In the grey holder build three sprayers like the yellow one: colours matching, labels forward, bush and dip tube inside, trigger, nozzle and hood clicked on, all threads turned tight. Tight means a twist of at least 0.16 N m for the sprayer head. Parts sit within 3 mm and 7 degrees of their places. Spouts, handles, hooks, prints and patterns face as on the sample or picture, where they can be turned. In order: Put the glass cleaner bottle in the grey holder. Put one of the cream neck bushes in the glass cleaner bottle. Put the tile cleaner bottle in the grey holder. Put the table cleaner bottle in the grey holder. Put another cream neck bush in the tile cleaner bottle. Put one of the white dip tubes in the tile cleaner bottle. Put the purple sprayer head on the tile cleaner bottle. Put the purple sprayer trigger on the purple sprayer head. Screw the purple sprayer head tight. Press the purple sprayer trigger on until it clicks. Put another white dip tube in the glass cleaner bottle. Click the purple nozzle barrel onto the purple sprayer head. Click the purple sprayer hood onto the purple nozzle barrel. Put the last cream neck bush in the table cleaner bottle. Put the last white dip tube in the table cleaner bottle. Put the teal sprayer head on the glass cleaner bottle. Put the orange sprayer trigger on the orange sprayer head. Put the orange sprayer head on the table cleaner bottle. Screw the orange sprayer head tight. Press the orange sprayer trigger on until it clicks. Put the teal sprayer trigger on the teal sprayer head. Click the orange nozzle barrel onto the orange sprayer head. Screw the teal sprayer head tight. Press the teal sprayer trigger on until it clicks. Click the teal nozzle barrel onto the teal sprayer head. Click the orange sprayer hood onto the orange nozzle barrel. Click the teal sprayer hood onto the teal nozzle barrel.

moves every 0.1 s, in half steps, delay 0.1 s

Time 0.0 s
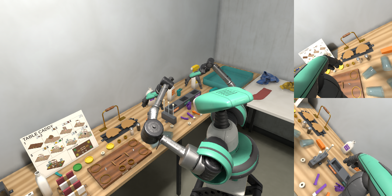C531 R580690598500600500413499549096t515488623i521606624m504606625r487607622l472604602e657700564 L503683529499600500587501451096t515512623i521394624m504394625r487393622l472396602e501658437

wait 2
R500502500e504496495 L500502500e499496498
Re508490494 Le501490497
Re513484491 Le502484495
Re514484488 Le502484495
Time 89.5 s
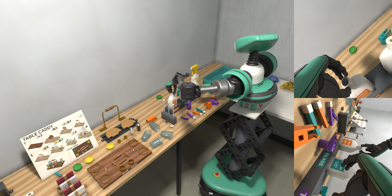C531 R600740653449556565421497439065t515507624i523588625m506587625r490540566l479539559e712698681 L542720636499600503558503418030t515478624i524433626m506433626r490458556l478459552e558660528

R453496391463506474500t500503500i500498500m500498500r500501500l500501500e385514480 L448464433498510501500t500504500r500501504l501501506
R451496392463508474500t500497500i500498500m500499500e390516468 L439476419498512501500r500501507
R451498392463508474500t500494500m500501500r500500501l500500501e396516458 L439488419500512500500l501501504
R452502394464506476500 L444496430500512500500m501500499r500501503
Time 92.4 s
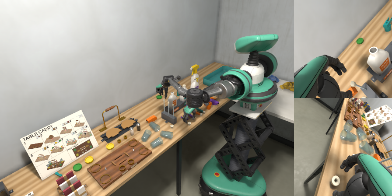C531 R572761584500600500412500453054t515512625i523581626m506581625r490541566l479539560e660707647 L522714611499600501546501411046t515484624i524423626m507423625r490460566l479461559e564661510

R502526499t500504500i500495500m500495500
R500514500t500504500i500495500m500495500
Rt500504500i500495500m500495500
Rt500504500i500495500m500495500
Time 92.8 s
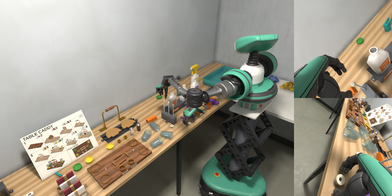C531 R571766584499600501412499453042t515517625i523574626m506574625r490541566l479539560e661708646 L522714611499600501546501411046t515484624i524423626m507423625r490460566l479461559e564661510

Rt500504500i500495500m500495500
Rt500505500i500494500m500495500
Rt500505500i500494500m500495500
Rt500505500i500494500m500495500
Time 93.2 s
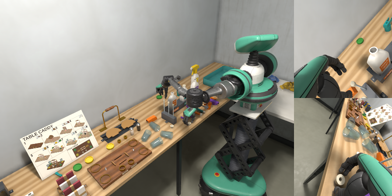C531 R571766584499600501412499453032t515522625i523568626m506568625r490541566l479539560e661708646 L522714611499600501546501411046t515484624i524423626m507423625r490460566l479461559e564661510

Rt500505500i500494500m500495500
Rt500505500i500494500m500495500
Rt500505500i500494500m500495500
Rt500500499i500499500m500495500
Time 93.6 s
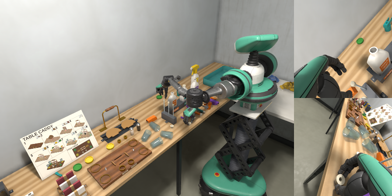C531 R571766584499600501412499453022t515526625i524562626m506563626r490541566l479539560e661708646 L522714611499600501546501411046t515484624i524423626m507423625r490460566l479461559e564661510

Rt500506499i500496499m500498499
R500498500t501515496i499493497m500496497r500500498l500500498 L500502500t500497500i500503500m500502500
R502480504t502521495i499491497m500494497r500500497 L503514501t500495500i500505500m500504500
R504460512t502515496i499493498m500495498l501500497 L503528501498500501500t500495500i500506500m500504500
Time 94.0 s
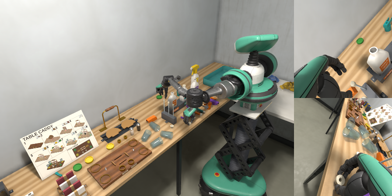C531 R571766584499600501412499453019t515527624i524561626m506561625r490541565l478539559e661707646 L522714611499600501546501411044t515483624i524424626m506423625r490460566l479461559e564662510

R512448539r500500497 L504536503t500495500i500506500m500504500
R520444571t502512497r500500497l501501498e525474564 L501538502t500496500i500506500m500504500
R527446592t502513497i498492497l501500498e536470576 L501534502t500496500i500506500m500504500
R530446602t502514496i498491497m500493497r500500497l500500498 L501526502t500496500i500506500m500504501
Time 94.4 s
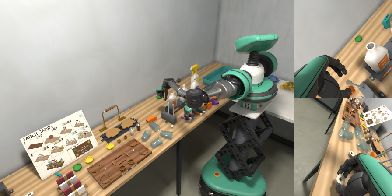C531 R575753597498600501411499453019t515528624i525562626m506562625r490541561l479540555e666703658 L523722611499600500546501411030t515476625i524433626m506429625r490460566l479461559e563663511

R532448606t502516496i498490497l500500498 L502516499t500495500i500506500m500504501
R529446605m499492497r500501497l500500498 Lt500495500i500506500m500505500
R529448605501500497500r500501497l500501498 Lt500495500i500506500m500506500
R529448605m499493497l500501498 Lt500495500i500506500m500506500
